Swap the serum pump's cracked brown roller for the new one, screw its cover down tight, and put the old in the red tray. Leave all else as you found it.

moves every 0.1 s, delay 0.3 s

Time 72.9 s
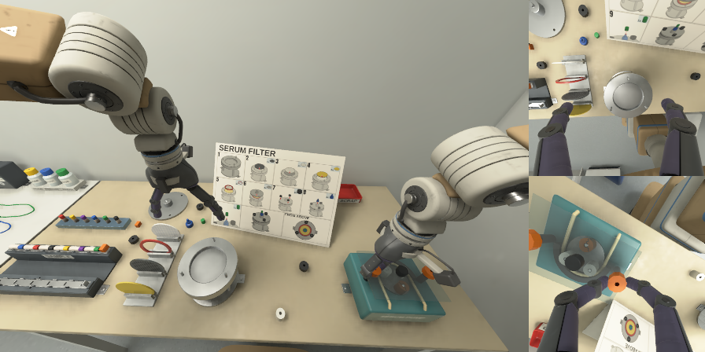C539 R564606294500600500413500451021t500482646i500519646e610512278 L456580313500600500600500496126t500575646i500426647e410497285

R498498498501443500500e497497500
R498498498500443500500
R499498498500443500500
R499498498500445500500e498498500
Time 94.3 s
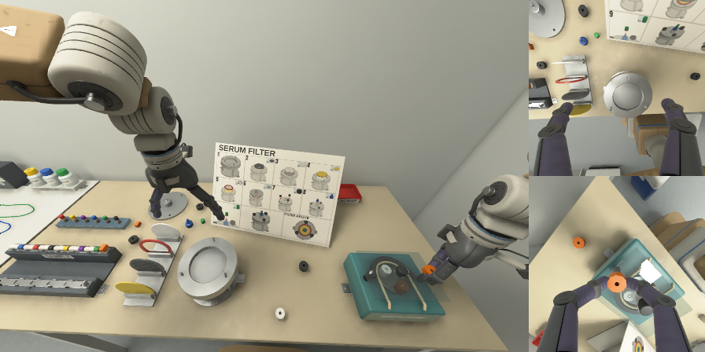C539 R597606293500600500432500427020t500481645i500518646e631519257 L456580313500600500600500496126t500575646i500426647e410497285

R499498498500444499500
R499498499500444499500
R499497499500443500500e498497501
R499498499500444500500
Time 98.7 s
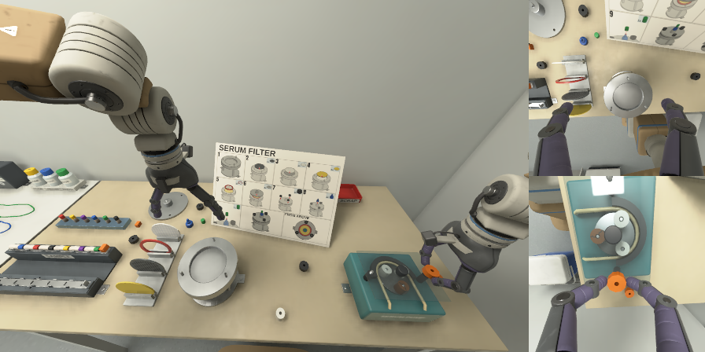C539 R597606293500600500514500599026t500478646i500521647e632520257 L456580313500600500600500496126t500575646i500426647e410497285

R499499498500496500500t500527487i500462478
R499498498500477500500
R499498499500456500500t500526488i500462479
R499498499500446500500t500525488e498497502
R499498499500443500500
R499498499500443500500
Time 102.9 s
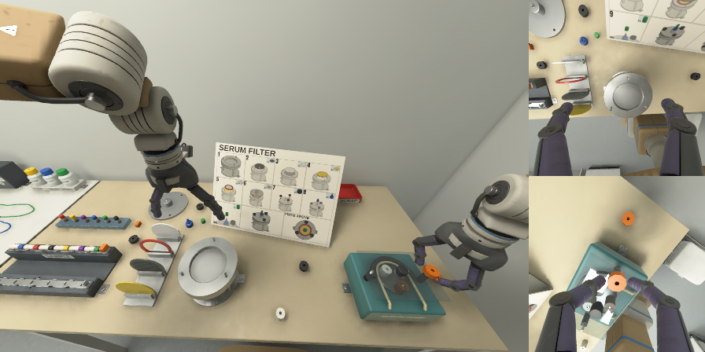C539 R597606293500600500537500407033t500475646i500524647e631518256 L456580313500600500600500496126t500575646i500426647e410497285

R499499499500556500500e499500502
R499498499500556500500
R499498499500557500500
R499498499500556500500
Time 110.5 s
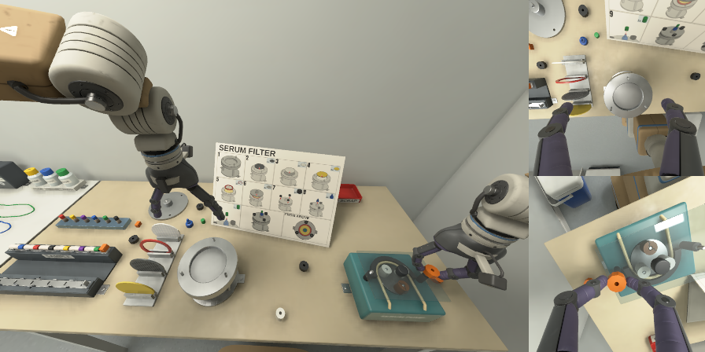C539 R597606293500600500410500543024t500479647i500520647e632520257 L456580313500600500600500496126t500575646i500426647e410497285

R498497499t500527486
Ri500462478
hold
hold
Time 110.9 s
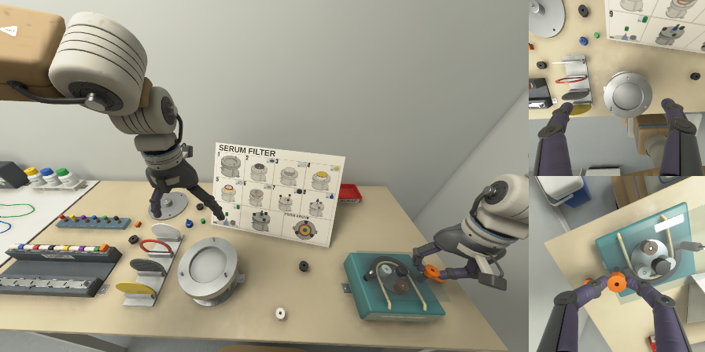C539 R597606293500600500410500543020t500481646i500518646e632520257 L456580313500600500600500496126t500575646i500426647e410497285

R498497499500477500500e498496501
R498497499500453500500
R498497499500444500500
R498497499500443500500e498497502
R498497499500444500500
R498497499500443500500
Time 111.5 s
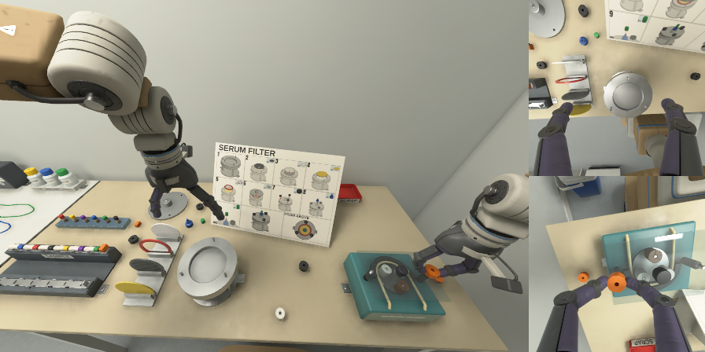C539 R597606293500600500401500511020t500481646i500518646e631519257 L456580313500600500600500496126t500575646i500426647e410497285

R498497499500443500500e499498501
R498497499500444500500
R498497499501443500500
R498497499501442500500e498495500
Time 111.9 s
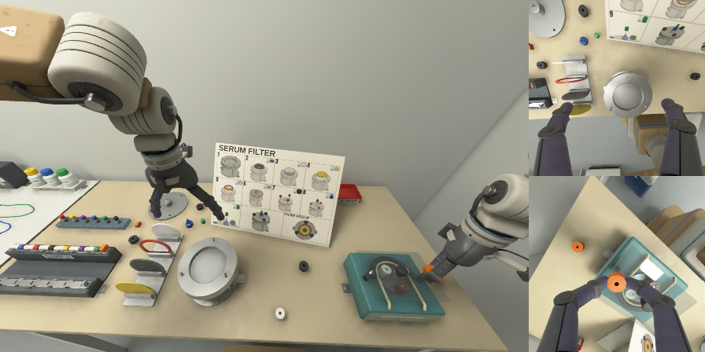C539 R597606293500600500425500434020t500481646i500518646e631519257 L456580313500600500600500496126t500575646i500426647e410497285

R498497499500443500500
R498497499500444500500
R498497499500443500500
R498497499500443500500
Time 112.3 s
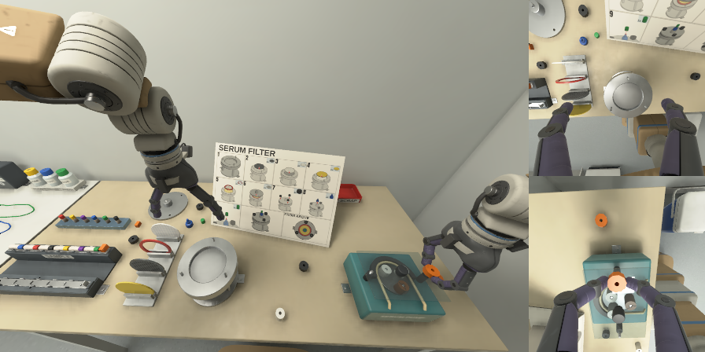C539 R597606293500600500499500400020t500481645i500518646e631518256 L456580313500600500600500496126t500575646i500426647e409497285

R498497499500442500500e498496501
R498497499501444500500
R498497499501444500500
R498497499500442500500e498497502
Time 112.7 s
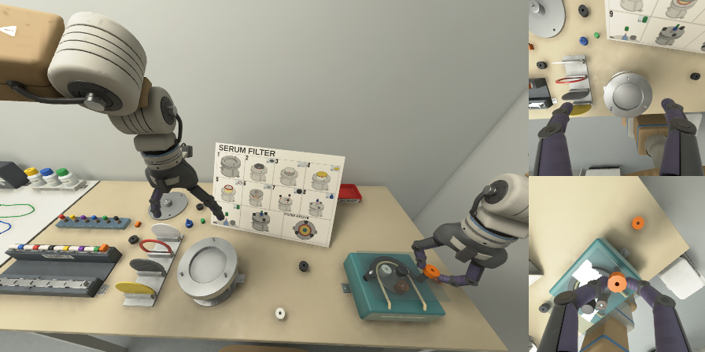C539 R597606293500600500574500432020t500482645i500518646e631518257 L456580313500600500600500496126t500575646i500426647e410497285

R498495499500443500500
R498494499500448500500
R499496499500467500500
hold
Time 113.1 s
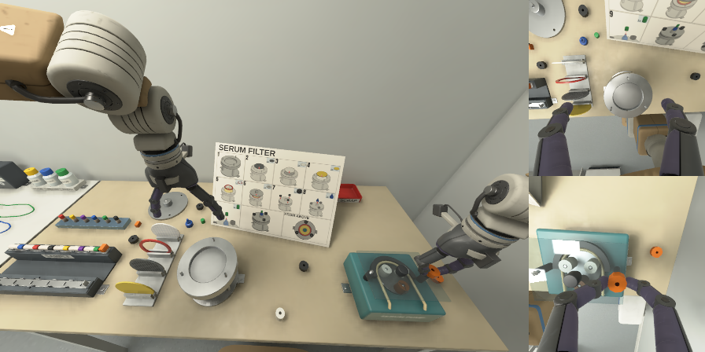C539 R597606293500600500600500510020t500482645i500519646e630516257 L456580313500600500600500496126t500575646i500426647e410497285

R500499499500498500500
hold
R499497498
R499491499500501500500
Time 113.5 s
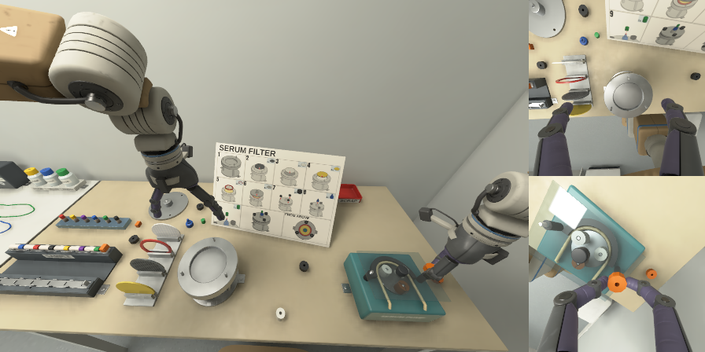C539 R597605293500600500583500556020t500482645i500518646e631516256 L456580313500600500600500496126t500575646i500426647e410497285

R502486502500503500500
R511485511500506500500
R522488521500508500500e496494503
R531492530500509500500
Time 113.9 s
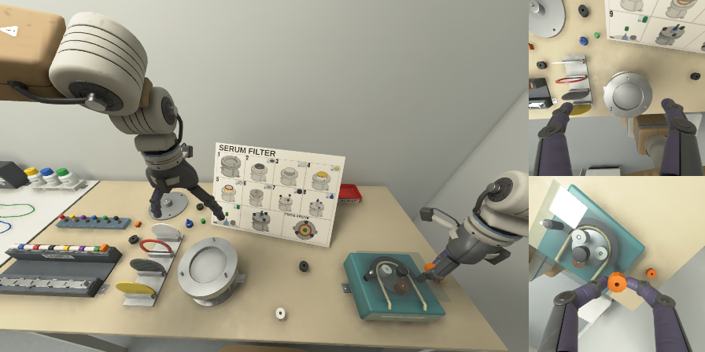C539 R597604293500600500583500556020t500482645i500518646e631516256 L456580313500600500600500496126t500575646i500426647e410497285

R535496534500509499500
R535502534500509499500
R534508533501509499500
R528519527501509499500
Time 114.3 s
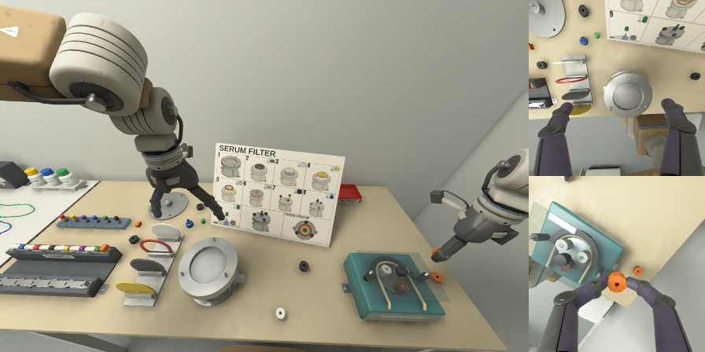C539 R606599302499600500588501547020t500482645i500518646e630514256 L456580313500600500600500496126t500575646i500426647e410497285

R521529520501509499500
R513538512501509499500
R506543505501509499500
R502541501501509499500
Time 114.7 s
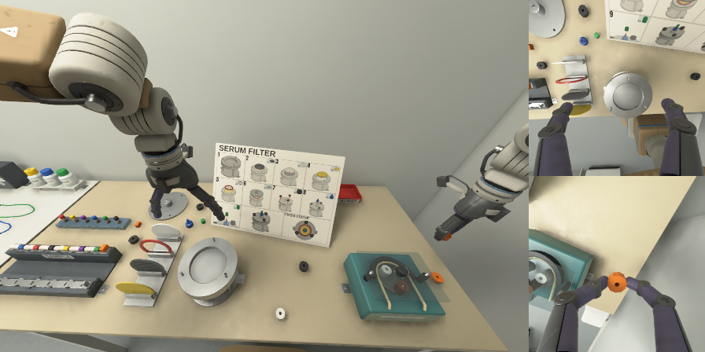C539 R620604316499600499594501535020t500482645i500518646e625517265 L456580313500600500600500496126t500575646i500426647e410497285

R499537499501509499500
R499530499501509499500
R499522499501507500500
R499513499501504500500
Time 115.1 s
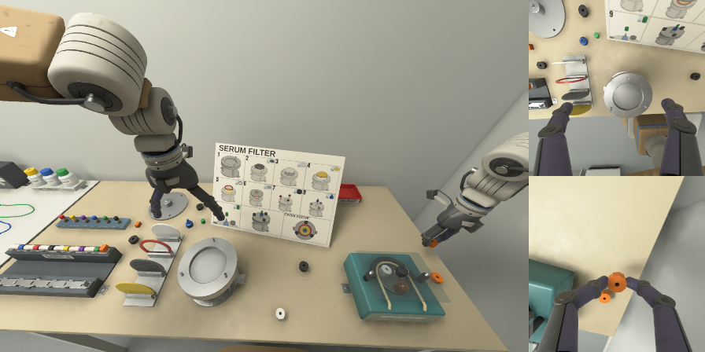C539 R624621319500600499598500522020t500482645i500518646e624526270 L456580313500600500600500496126t500575646i500426647e410497285

R499506499t500520492i500469485
R499503498t500507498i500489497
Rt500499500i500501500
Rt500497500i500503500
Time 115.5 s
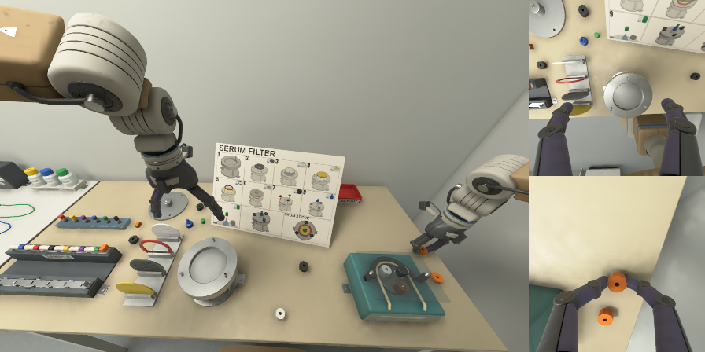C539 R624632320500600500599500512020t500482645i500518646e624533272 L456580313500600500600500496126t500575646i500426647e410497285

Rt500496499i500504499
Rt500492500i500507500
Rt500494500
hold
